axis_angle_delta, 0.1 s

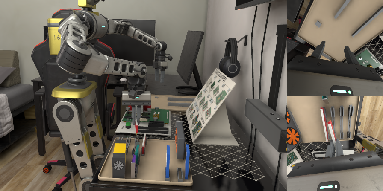R 298 -268 864, 0 0 -100, -99 -16 0, 5. L 381 392 911, 0 0 -100, 47 -88 0, 62. Base. Camera 392 -1267 1228, -6 97 -25, 100 7 2

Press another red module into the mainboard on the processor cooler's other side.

right position: -0.3 6.1 0.0; rotation: 0.00 0.00 1.00 16.7; gripper: 0.0
left position: 0.0 0.0 0.0
base: 0.0 0.0 0.0
